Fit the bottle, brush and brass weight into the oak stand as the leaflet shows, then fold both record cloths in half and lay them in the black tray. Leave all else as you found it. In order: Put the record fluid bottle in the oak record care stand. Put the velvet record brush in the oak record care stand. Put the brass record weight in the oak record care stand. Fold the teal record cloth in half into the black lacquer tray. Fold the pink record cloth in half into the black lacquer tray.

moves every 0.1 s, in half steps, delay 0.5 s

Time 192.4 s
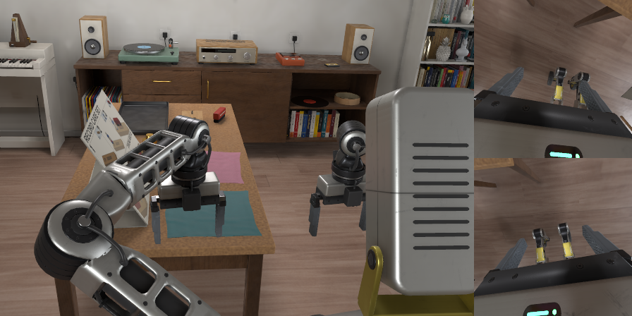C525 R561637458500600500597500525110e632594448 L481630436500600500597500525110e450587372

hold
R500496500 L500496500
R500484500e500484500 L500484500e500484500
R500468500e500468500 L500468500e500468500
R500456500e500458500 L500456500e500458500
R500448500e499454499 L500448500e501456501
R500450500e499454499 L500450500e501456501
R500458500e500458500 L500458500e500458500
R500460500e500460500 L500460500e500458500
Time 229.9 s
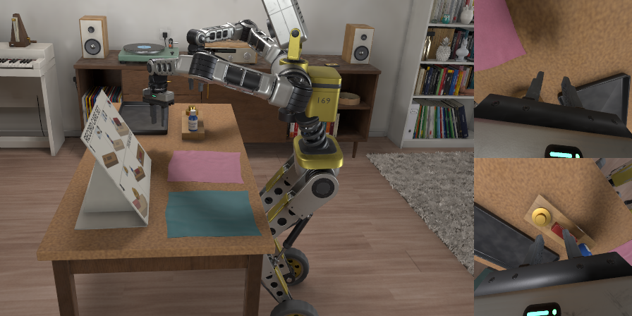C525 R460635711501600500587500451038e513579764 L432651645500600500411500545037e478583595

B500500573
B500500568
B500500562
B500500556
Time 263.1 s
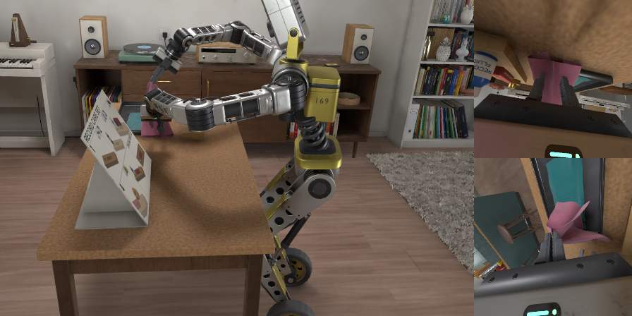C525 R419624698443582495582557507002e502580751 L428659665491571570401500488030e477613570

L496524510
L496528516
L496522516501498501500
L498516514
L498514511
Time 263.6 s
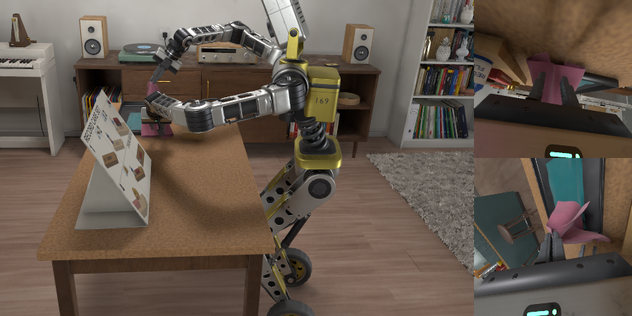C525 R419624698443582495582557507002e502580751 L428662667492571570401500488030e476615572

L499508507
hold
hold
hold
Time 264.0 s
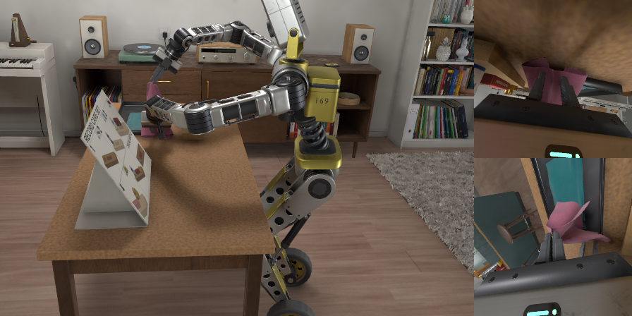C525 R419624698443582495582557507002e502580751 L427666670491571570401500488030e476617575

hold
hold
hold
hold
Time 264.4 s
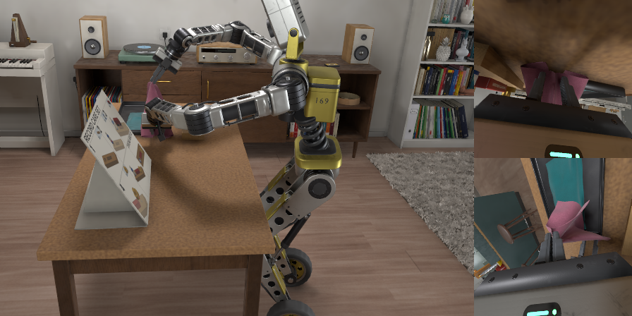C525 R419624698443582495582557507002e502580751 L427668671491570570401500487030e476618576

L499500501500502500493
L497500500500502500490
L497502500500500500490
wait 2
L499500501500500500490
L499500501500500500490
